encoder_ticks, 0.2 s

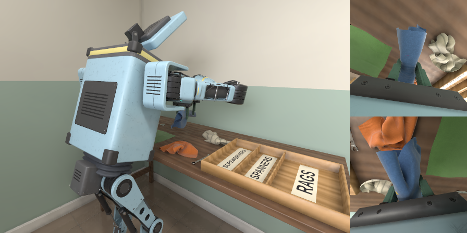R joints 102 36 -81 131 83 -96 82, 353 -108 1011, 11 4 -99, -21 98 1, 46. L joints 114 -4 -97 63 106 -87 -101, 490 -79 1010, -13 -3 -99, 21 -98 0, 36. Torso joints 467. Base. Camera -505 -670 1246, 79 57 -22, 59 -81 2
3208,2454,1128,3541,2991,956,2981,46,3349,1999,939,2767,3257,1059,894,36,467,0,0,2048

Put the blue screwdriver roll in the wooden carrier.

3209,2453,1127,3542,2989,953,2982,42,3349,1994,937,2761,3257,1053,886,30,467,0,-7,2044
